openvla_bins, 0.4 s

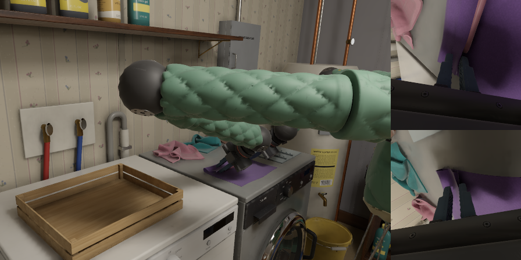R 233 112 1256, -55 55 63, 48 83 -30, 13. L 99 144 1119, -55 55 63, 48 82 -29, 13. Base. Camera 449, 4 -97 -26

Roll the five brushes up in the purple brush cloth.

128 128 127 129 128 126 29 128 128 127 128 129 129 29 128 128 128
